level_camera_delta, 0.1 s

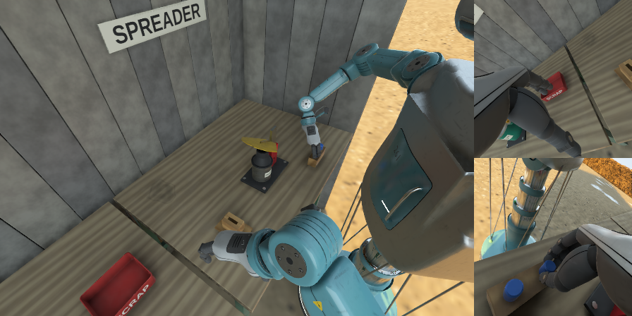R 329 717 765, 24 97 -2, -10 0 -99, 15, tips 15 31 124, 24 62 125, 6 61 125. L -20 463 179, 0 100 0, 92 0 -38, 96, tips 15 12 123, 21 -106 124, 4 -106 125. Base. Camera 784, -3 69 72, 100 4 0

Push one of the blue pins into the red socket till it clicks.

R500478500500500500485t501511497i499493498m500493498 L500500500 B500500500
